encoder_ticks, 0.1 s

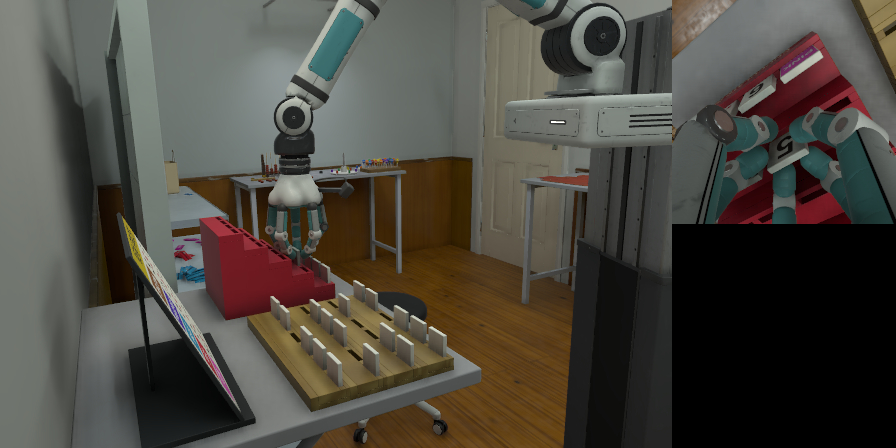R joints -3 51 96 0 32 -19, 620 29 69, 2 0 -100, 93 37 2, 26, tips 0 -21 146, 20 -7 146, 12 17 146, -12 17 146, -19 -7 146. Torso joints 879. Camera 596 967 324, -5 -98 -22, -100 6 -3
2017,2624,3137,2053,2416,1826,26,0,-21,146,20,-7,146,12,17,146,-12,17,146,-19,-7,146,879

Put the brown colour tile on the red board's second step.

2018,2614,3143,2053,2420,1825,29,0,-22,146,22,-7,147,13,18,147,-13,18,147,-21,-7,147,879
